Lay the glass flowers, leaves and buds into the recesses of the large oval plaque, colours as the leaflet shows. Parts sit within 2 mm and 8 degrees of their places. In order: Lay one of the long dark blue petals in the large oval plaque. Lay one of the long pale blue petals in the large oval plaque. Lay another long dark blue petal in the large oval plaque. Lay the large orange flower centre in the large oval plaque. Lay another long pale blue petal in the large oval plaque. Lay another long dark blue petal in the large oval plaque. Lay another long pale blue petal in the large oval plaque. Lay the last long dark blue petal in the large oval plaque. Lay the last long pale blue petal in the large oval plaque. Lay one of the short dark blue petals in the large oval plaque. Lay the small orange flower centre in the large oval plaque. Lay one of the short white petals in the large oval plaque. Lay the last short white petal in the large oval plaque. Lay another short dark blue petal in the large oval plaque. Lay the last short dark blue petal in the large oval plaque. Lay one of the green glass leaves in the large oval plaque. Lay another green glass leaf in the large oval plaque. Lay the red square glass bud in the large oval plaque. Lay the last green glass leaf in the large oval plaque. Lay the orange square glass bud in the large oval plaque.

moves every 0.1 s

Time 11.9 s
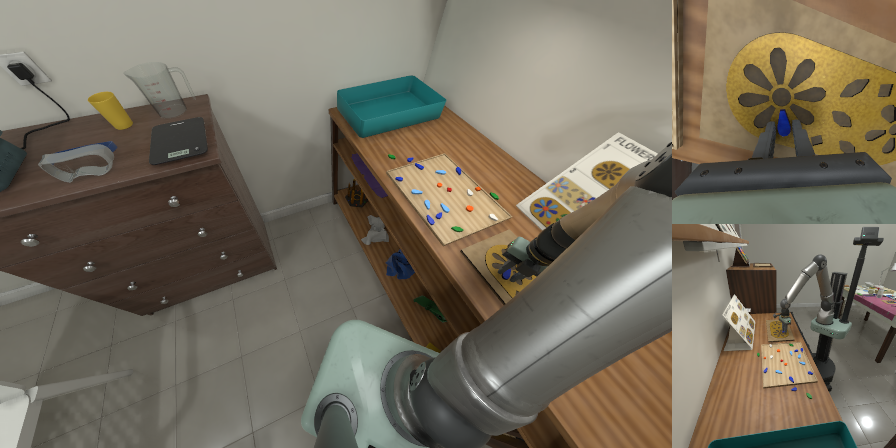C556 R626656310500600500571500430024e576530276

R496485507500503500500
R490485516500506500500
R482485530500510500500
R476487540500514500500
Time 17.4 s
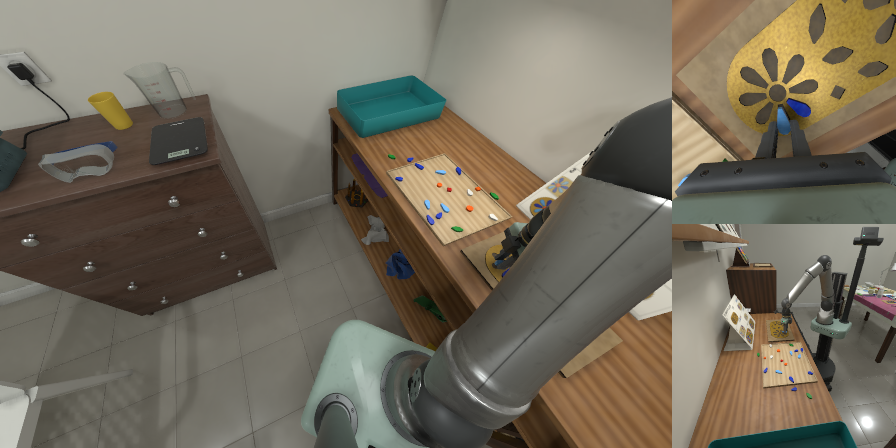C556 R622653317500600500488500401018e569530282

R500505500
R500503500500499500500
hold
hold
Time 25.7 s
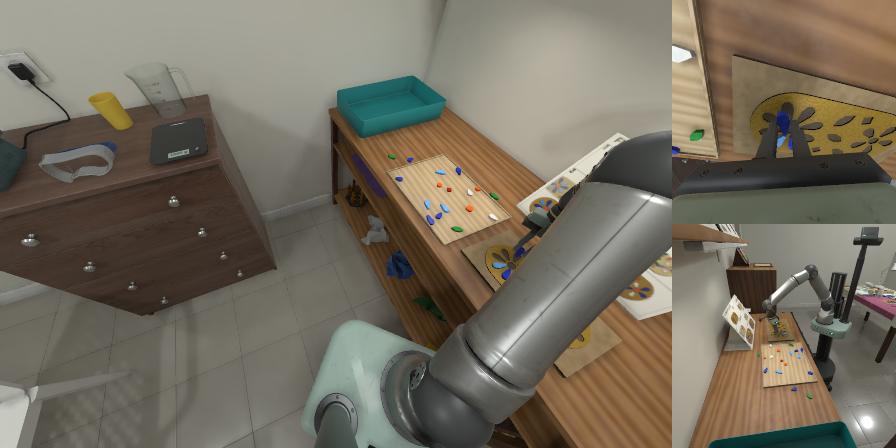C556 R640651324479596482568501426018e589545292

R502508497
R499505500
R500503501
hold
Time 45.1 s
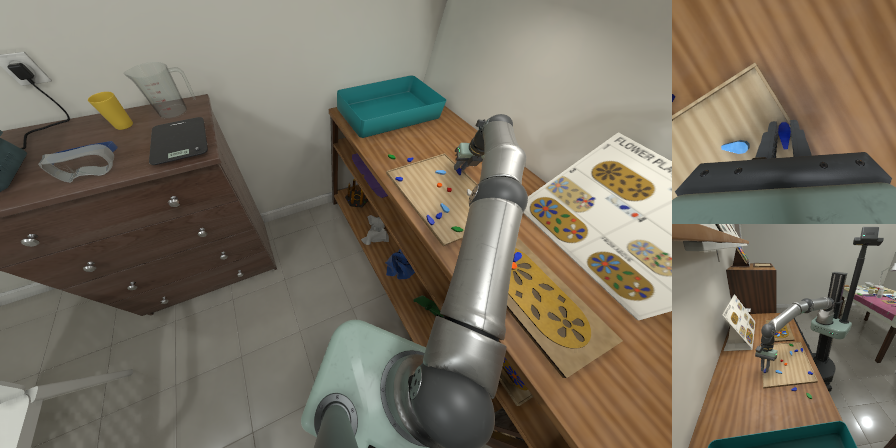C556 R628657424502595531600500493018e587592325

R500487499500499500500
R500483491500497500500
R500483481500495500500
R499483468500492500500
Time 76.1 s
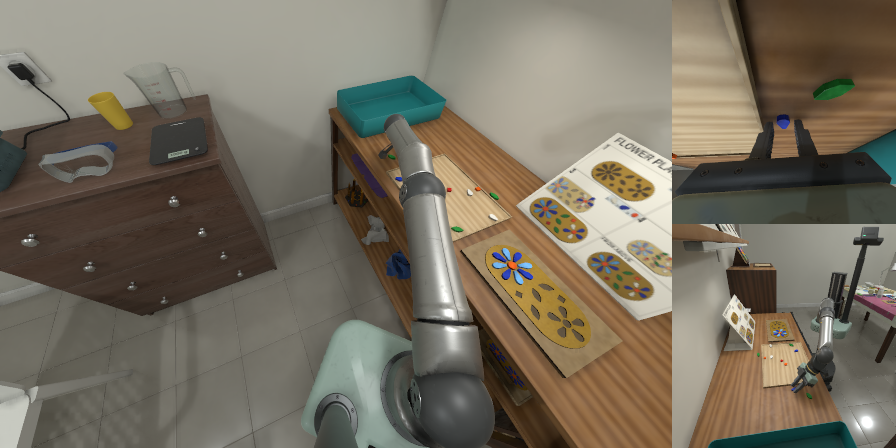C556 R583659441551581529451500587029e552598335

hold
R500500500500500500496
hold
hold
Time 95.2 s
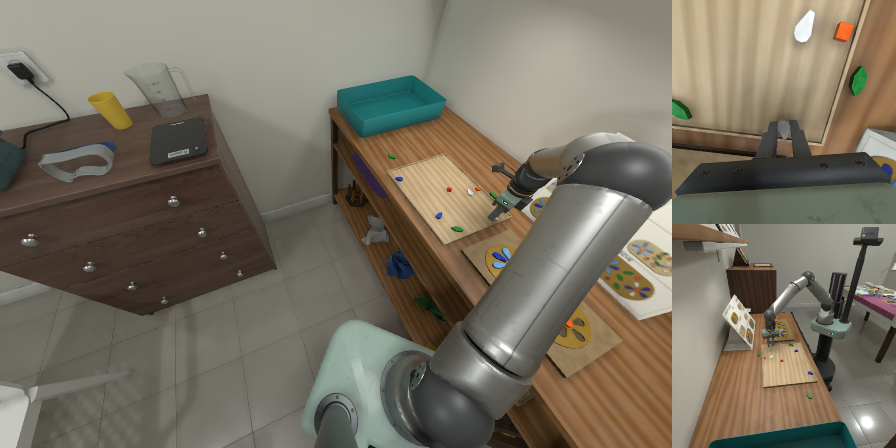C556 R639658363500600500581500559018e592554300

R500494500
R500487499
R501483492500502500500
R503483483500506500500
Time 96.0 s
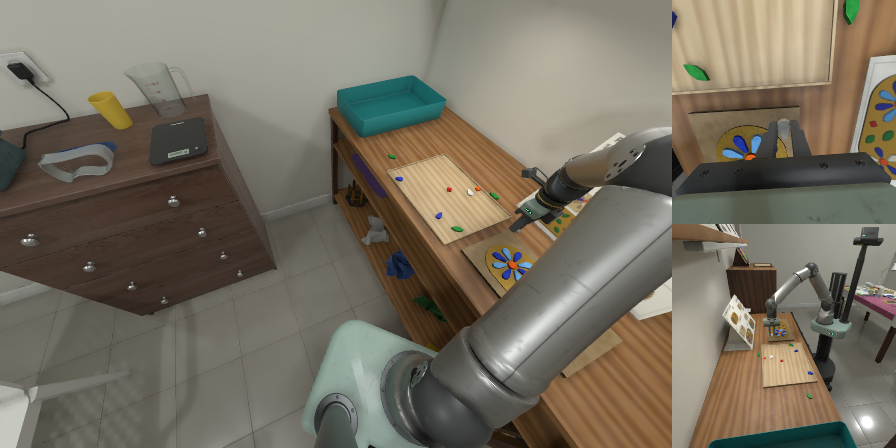C556 R643647341500600501593500537018e589542288

R511494445499517500500
R511496445500518500500
R511498445500518500500
R511500445499517500500
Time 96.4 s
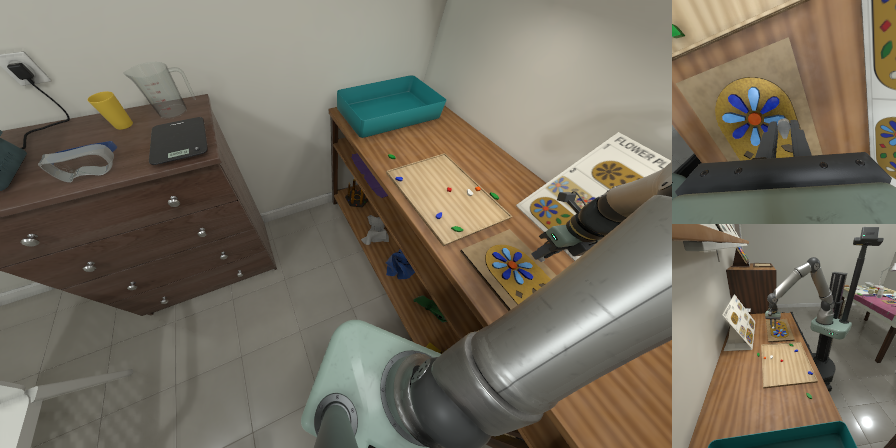C556 R647646320500600501599500514018e587534277

R511501445499517500500
R511503445500517500500
R510507448500516500500
R509509454500515500500
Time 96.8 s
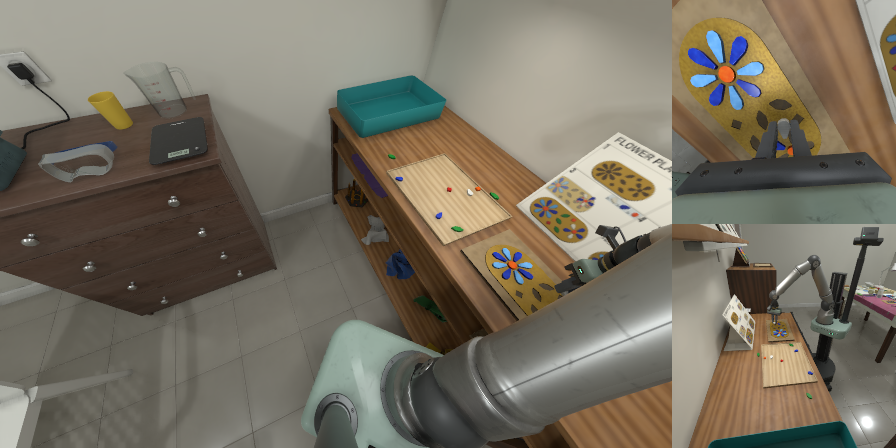C556 R652648293500600500599500485018e587531268

R507512466500511500500
R505514478499507500500
R503512490
R501508497500501500500
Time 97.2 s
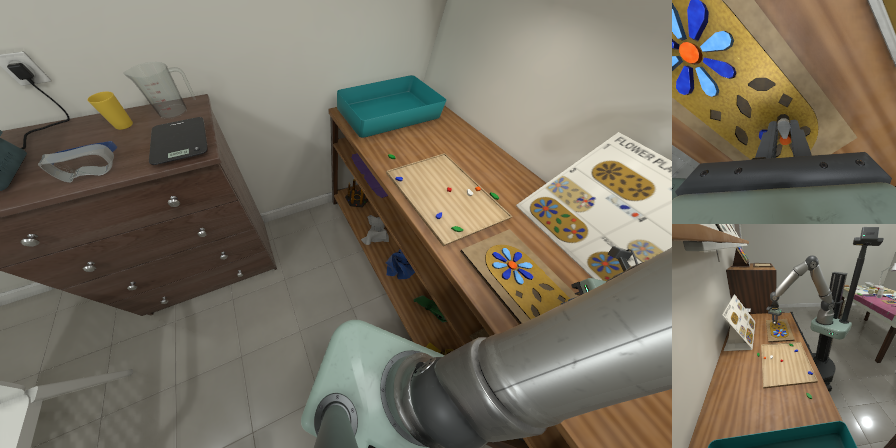C556 R654653285500600500597500476018e590532267

R499505500
R499503501
R500502501
hold
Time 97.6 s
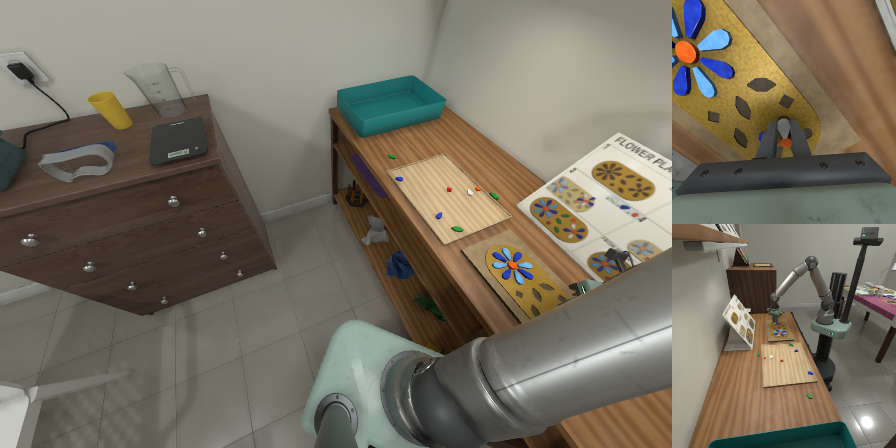C556 R654654285500600500597500476018e591533267

hold
R500499500
hold
hold
R500503500
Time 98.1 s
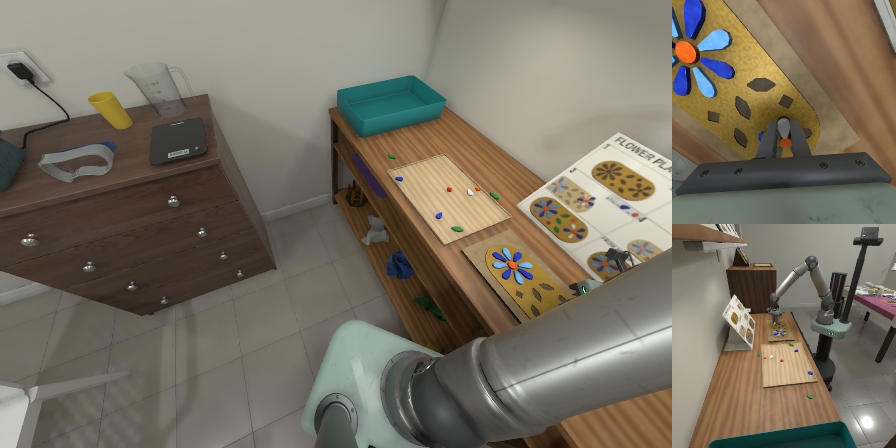C556 R654654285500600500597500476018e591533267

R500505500
R500506500
R500505500
R500503500
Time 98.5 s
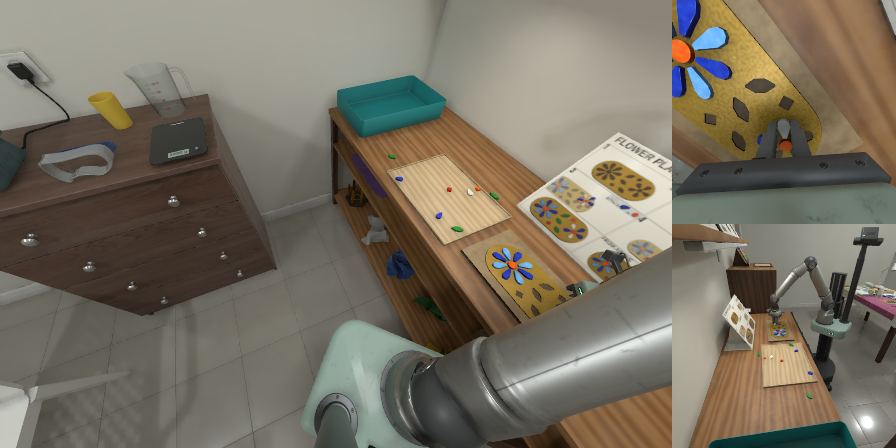C556 R654656285500600500597500476018e592534268

hold
hold
R500500500500500500510
R500500500500500500506
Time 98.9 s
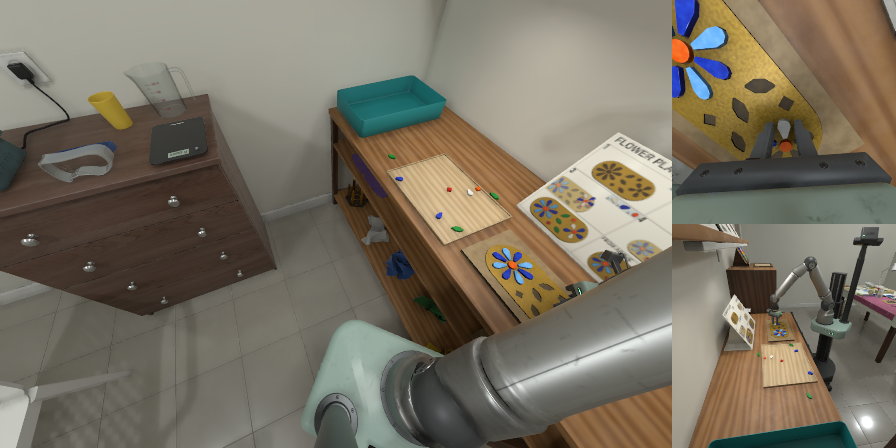C556 R654657285500600500597500476025e593534268

hold
hold
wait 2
R500495500
R499489501500500500505
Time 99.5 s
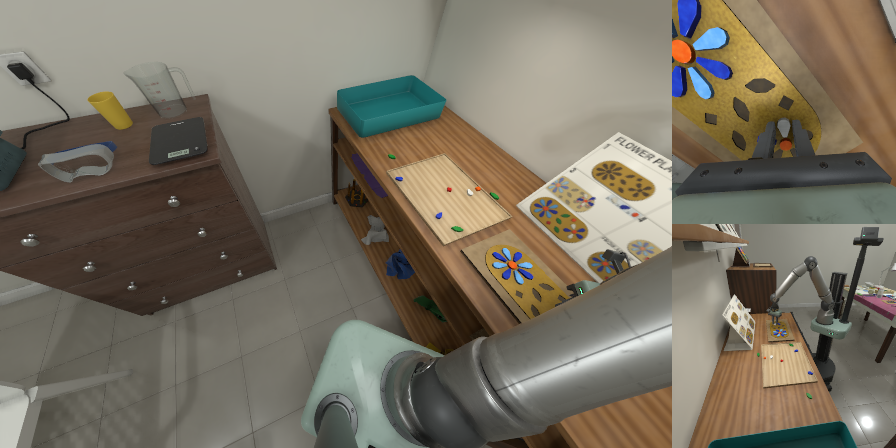C556 R654655285500600500597500476025e592534267

R498485508
R496484518500499500500
R492486532500497500500
R489488545500496500500
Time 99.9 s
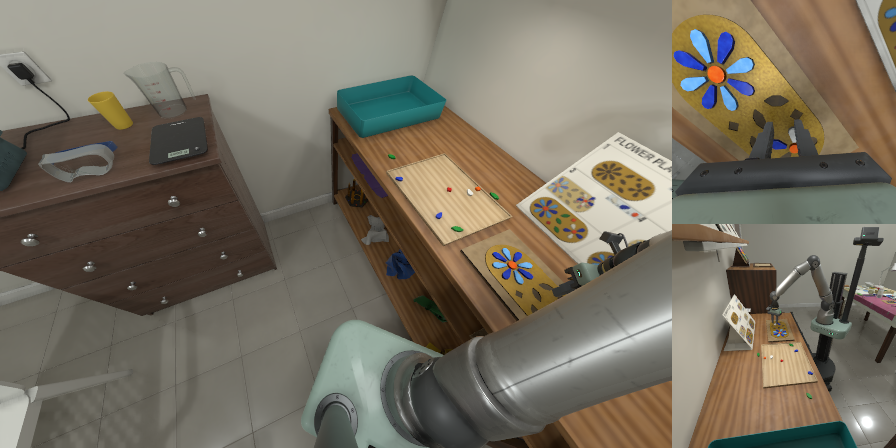C556 R652649296500600500598500479029e588532269

R487491553500495500500
R487494555500495500500
R486496556500495500500
R486497557500495500500
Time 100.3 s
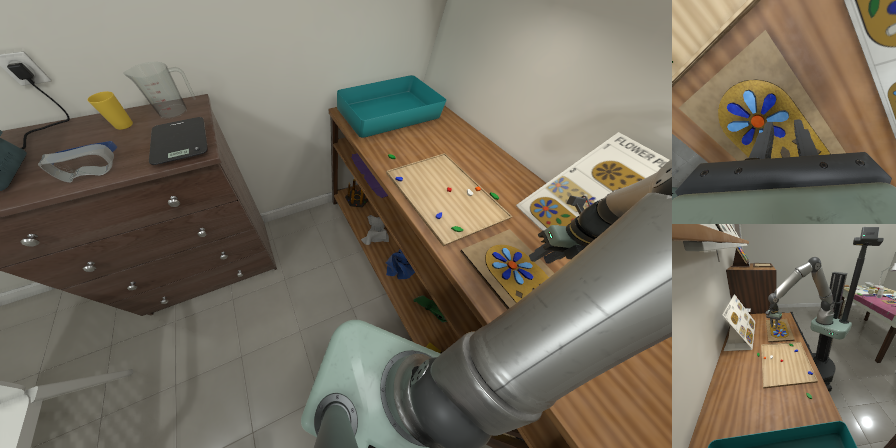C556 R645646320500600500599500487029e585534277

R486498558500495500500e496511528
R486499557500495500500
R486500557500495500500
R486501557501495500500
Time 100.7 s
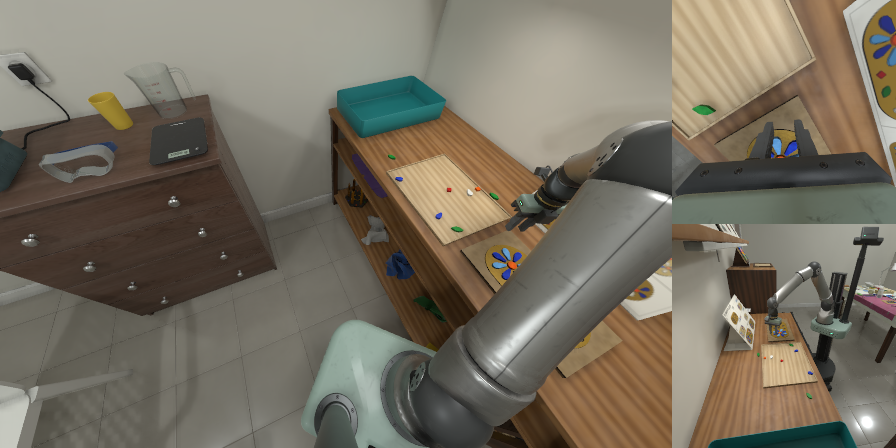C556 R639646346500600499600500494029e584540290

R486503557501495500500
R486504556500495500500
R486505557500494500500
R487507556501494500500
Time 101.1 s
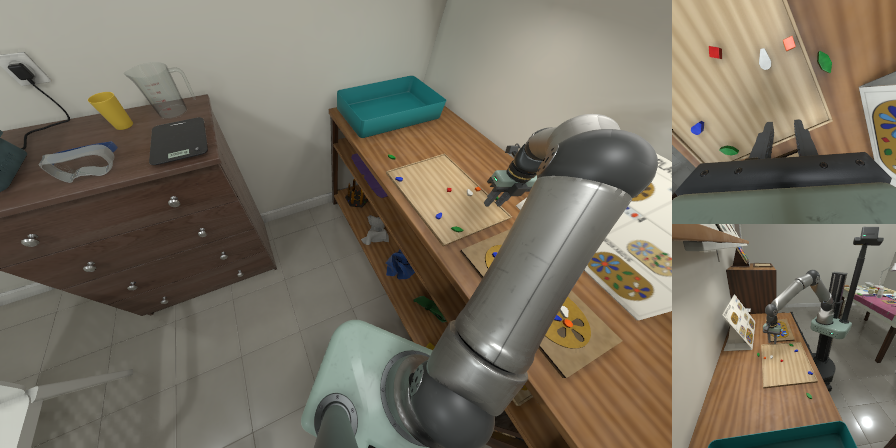C556 R633648371500600499600500503029e584551303

R487509552501496500500
R488511546500496500500
R492513534500497500500
R496515521501498500500
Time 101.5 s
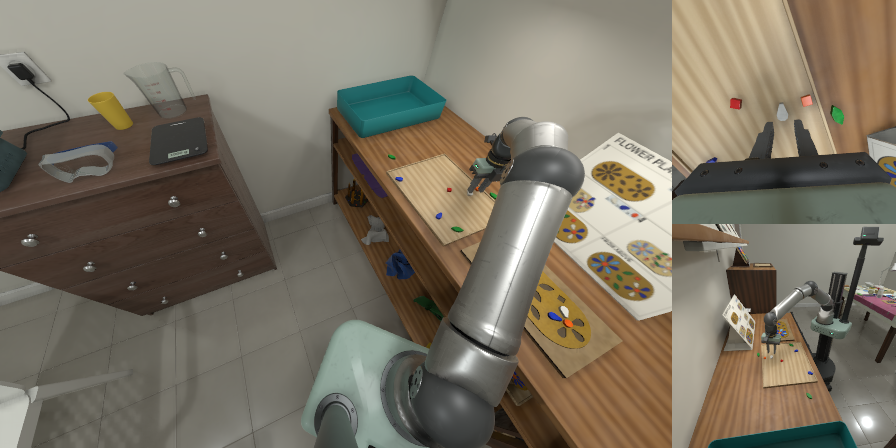C556 R629653389500600499600500508029e585566314

R498511510
R499506503
R500502500
hold
hold
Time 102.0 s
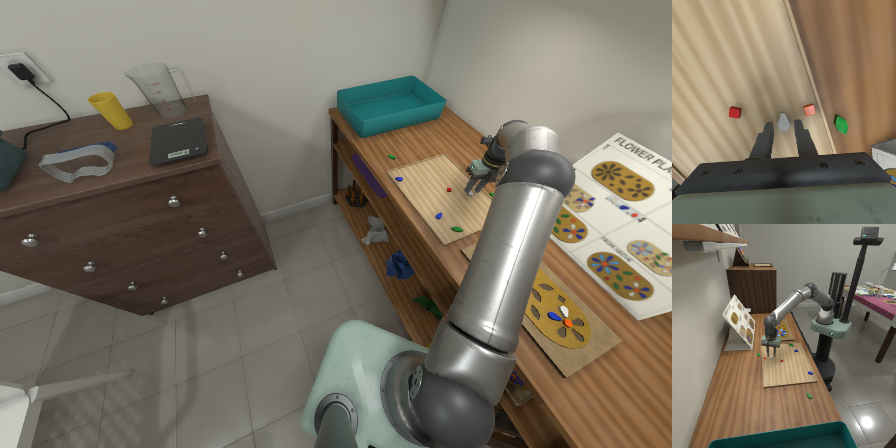C556 R628655391500600500600500509029e585569316

R500506499
R500511499500500500496
R500508500
R500502500500500500496
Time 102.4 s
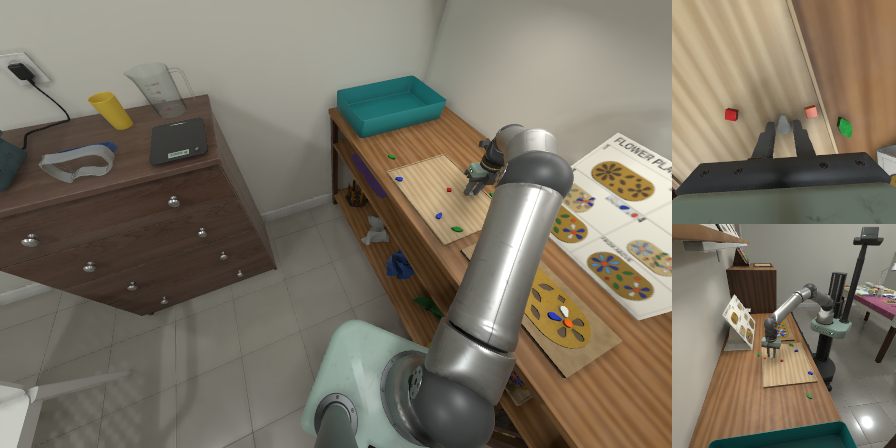C556 R628658390500600500600500509025e585570317

R500500500500500500496
R500500500500500500496
R500500500500500500496
R500500500500500500496
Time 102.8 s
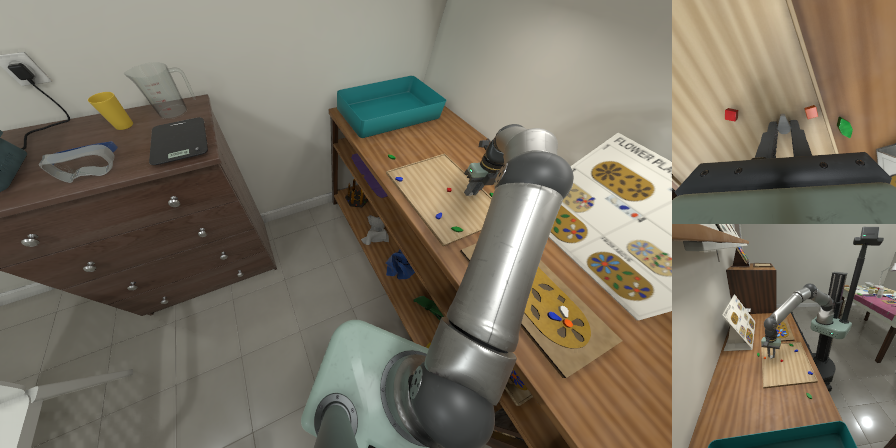C556 R628658391500600500600500509018e585570317

hold
R500500500500500500496
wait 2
R500493500
R500487499
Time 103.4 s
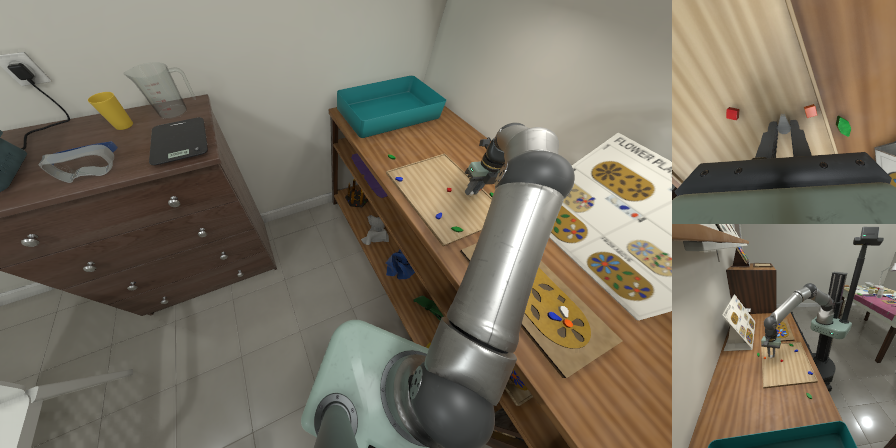C556 R628656390500600500600500509018e585569316

R501484492500502500500
R503485482500504500500
R505486468500507500500
R506488456500510500500
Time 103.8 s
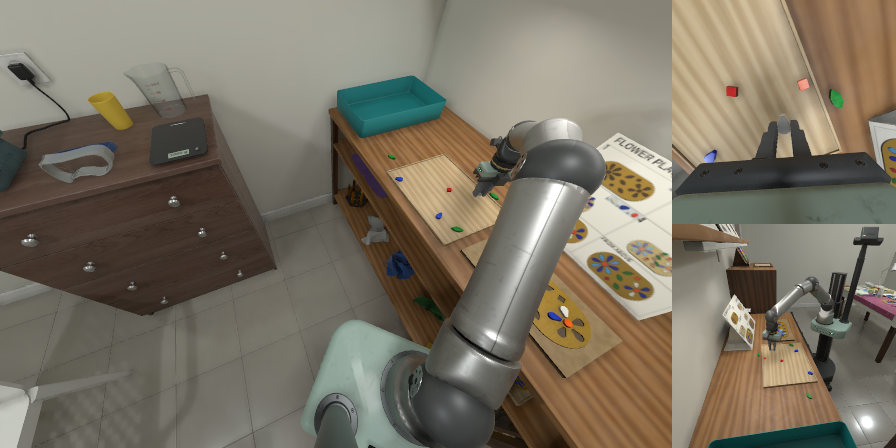C556 R629651382500600500600500502018e584560311

R508489448500512500500
R508491445499513500500
R508494444499513500500
R509495443499513500500
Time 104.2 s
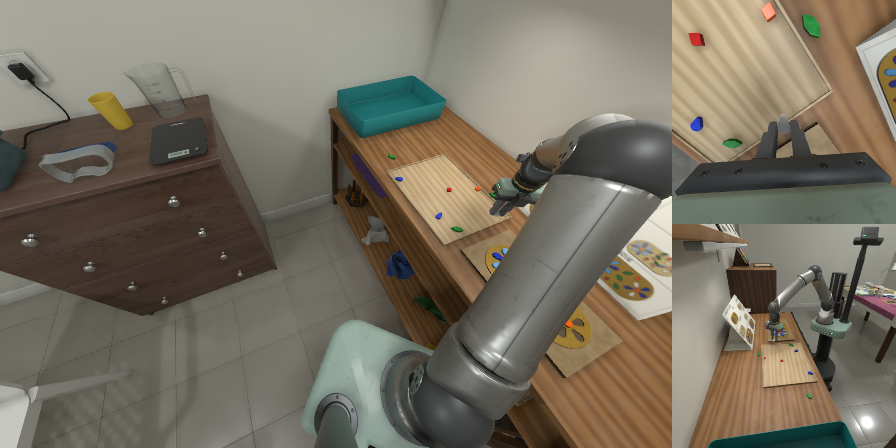C556 R633647355501600500598500481018e582545297

R508495443500513501500
R508497442500513501500e493480474
R508498443499513500500e493483476
R508498444499513500500
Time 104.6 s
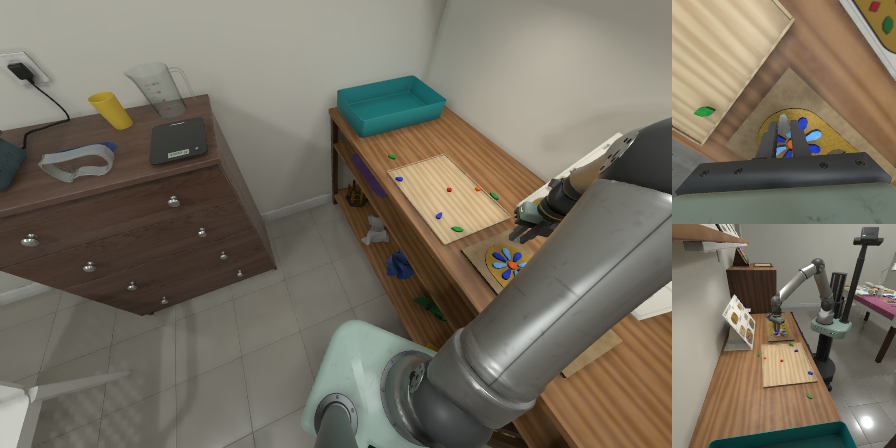C556 R637645330500600500592500461018e579535285

R509499443499513500500
R509500442500513500500
R509501443500513500500
R509502443499513500500
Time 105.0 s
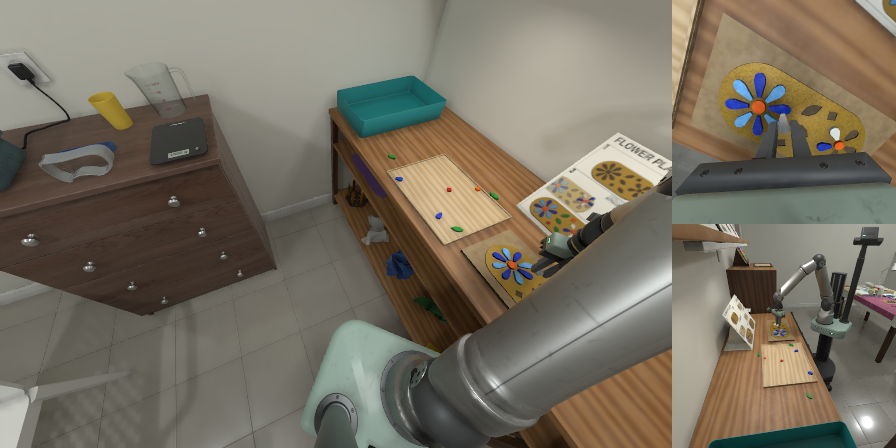C556 R641645304500600501582500443018e578530274

R508504444499513500500
R508505444500513500500
R508507447500512500500
R507510453500510500500
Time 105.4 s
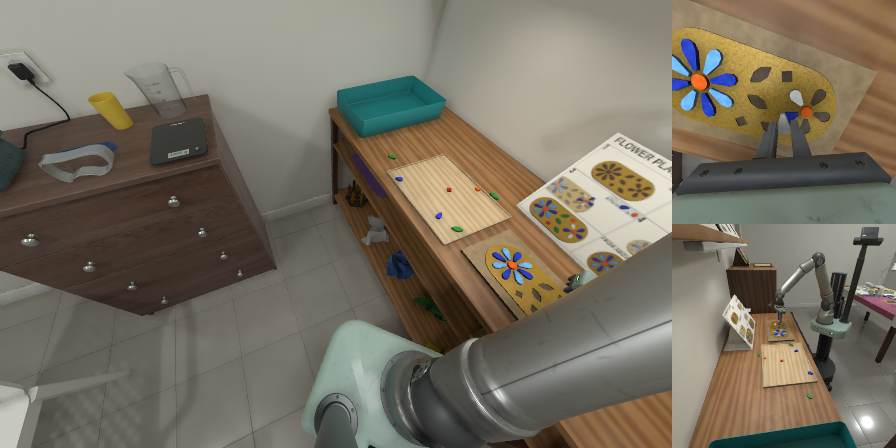C556 R645648280500600500570500429018e580527266

R505512464499508500500
R503513477499505500500
R501511490
R501508497500501500500
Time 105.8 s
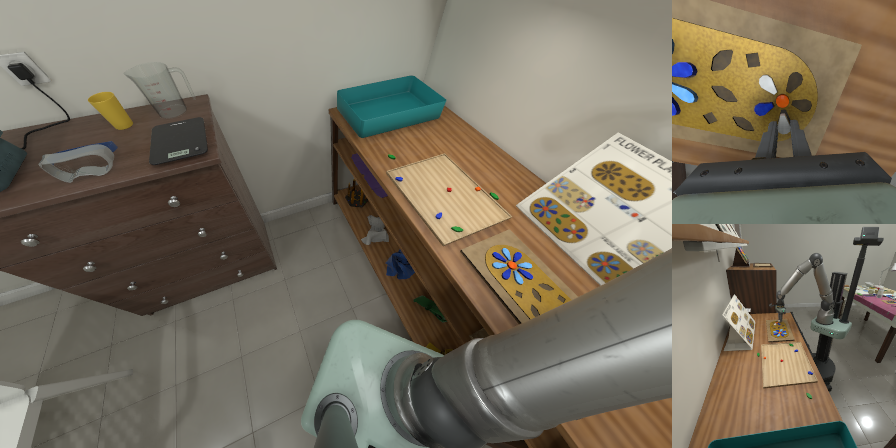C556 R646653272500600500565500424018e584529264

R501505500
hold
R500501500
hold
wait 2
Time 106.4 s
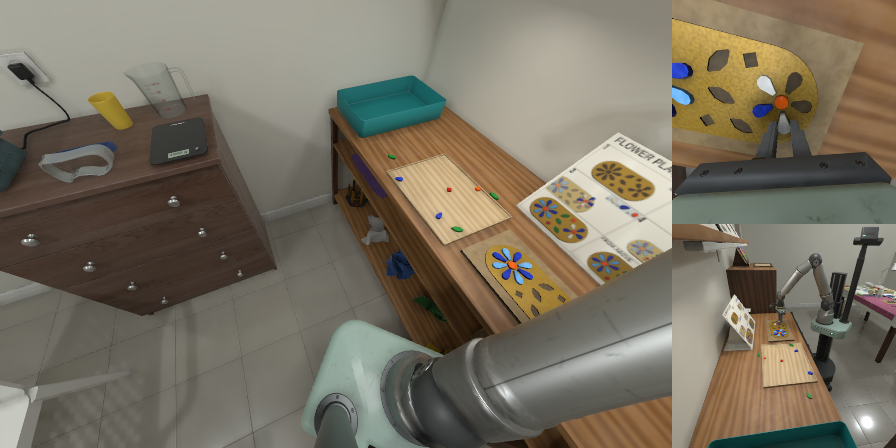C556 R646655271500600500565500424018e585529265

R500502501
R500505501
R500506500
R500505500
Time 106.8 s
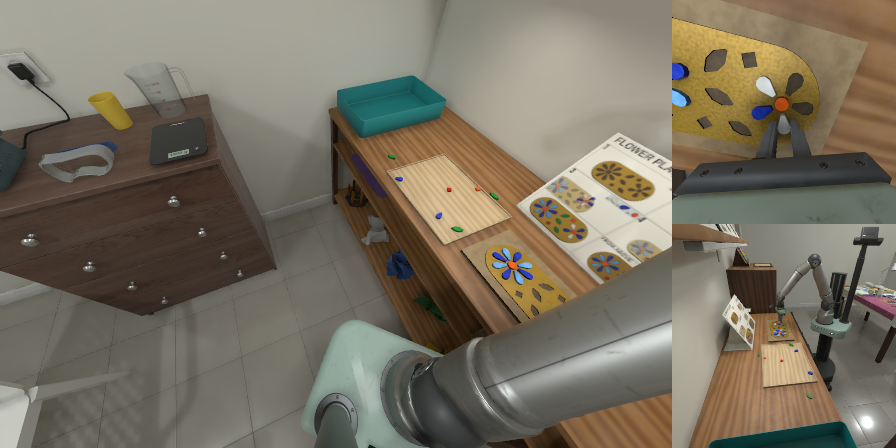C556 R646657272500600500565500424018e586530265

R500503500
hold
hold
R500500500500500500510
R500500500500500500506
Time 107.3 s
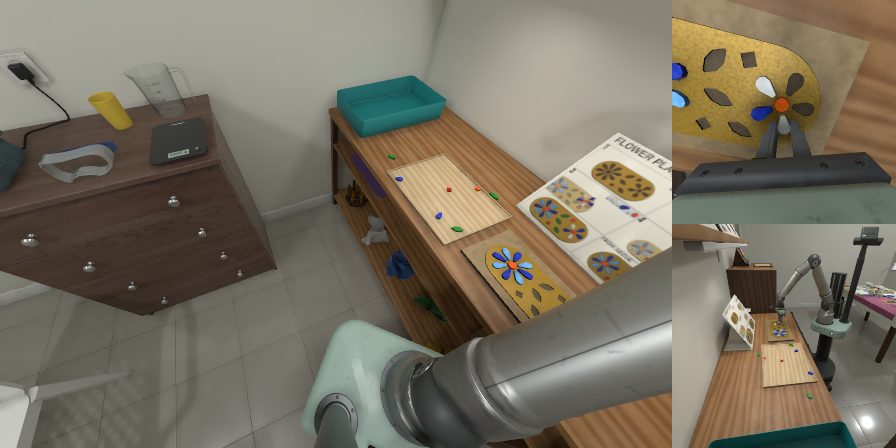C556 R646657272500600500565500424018e586530266

hold
hold
hold
hold
R500494500
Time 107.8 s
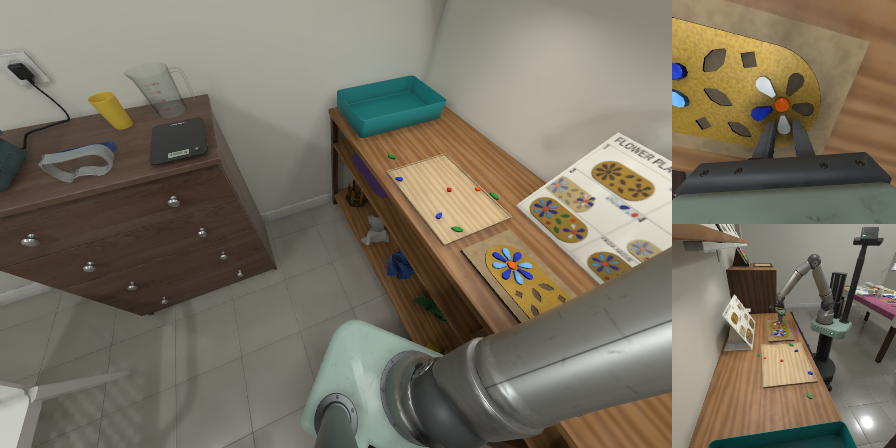C556 R646657272500600500565500424024e586530266

R499488501500500500505
R495486508500501500500
R490487518500503500500
R482488531500506500500
